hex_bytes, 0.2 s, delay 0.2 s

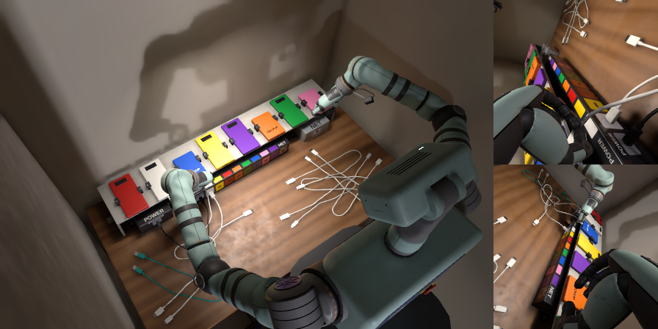R 277 1030 862, -3 100 8, -94 -1 -33, 11, tips 14 22 90, 14 56 91, 5 37 63. L -119 1177 673, -17 95 26, -83 0 -56, 0, tips 16 -32 90, 16 -44 91, 6 -37 53. Base. Camera 2074, 2 84 54, 100 -2 0

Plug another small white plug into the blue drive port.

7FC802802800800800DBC8008008008008008008008008008158027EE800800800DE67F18668227EC78D81580080181B8058007FE
